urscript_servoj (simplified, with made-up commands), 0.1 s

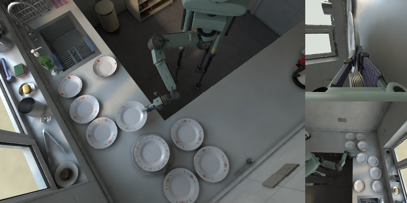R joints 67 108 -114 114 25 -88 29, 787 -319 882, 54 -79 -28, -16 23 -96, 4. Torso joints 605. Base. Camera 1091 -139 2053, -31 -11 -95, -21 98 -5
servoj([1.1725, 1.8801, -1.9898, 1.9903, 0.4408, -1.5312, 0.5061])
rq_move(247)
set_torso([0.605])
set_base([0.000, 0.000, 0.0000])

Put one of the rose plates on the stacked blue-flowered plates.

servoj([1.1774, 1.8951, -1.8765, 2.0340, 0.4716, -1.5526, 0.4188])
rq_move(254)
